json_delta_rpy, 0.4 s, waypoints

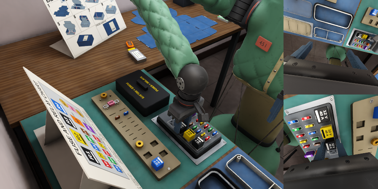R 648 2 55, 0 -1 -100, 100 -2 0, 33. L 615 283 279, 0 0 -100, 0 -100 0, 110. Camera 1098 324 686, -47 -57 -68, -79 61 3

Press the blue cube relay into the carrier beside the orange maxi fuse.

{"right": {"position": {"x": 14.7, "y": 4.7, "z": 32.8}}, "left": {"position": {"x": -0.3, "y": -0.2, "z": 0.1}}}
